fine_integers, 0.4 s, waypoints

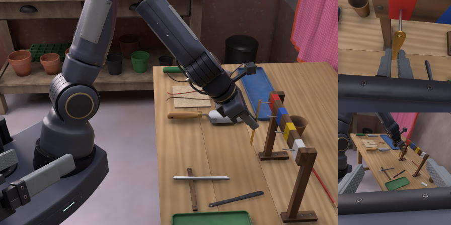R 393 -78 427, -14 97 -21, 91 21 35, 110. L 408 515 153, 45 45 -77, 71 -71 0, 10. Camera 760 -226 773, -53 60 -60, 75 66 0
39279,-7756,42667,-10026,-17054,-12438,11000,40824,51535,15252,-25218,-10401,-9165,1010

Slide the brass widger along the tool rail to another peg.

39266,-7821,42660,-10025,-17053,-12449,11000,41855,52512,15001,-25212,-10398,-9189,112
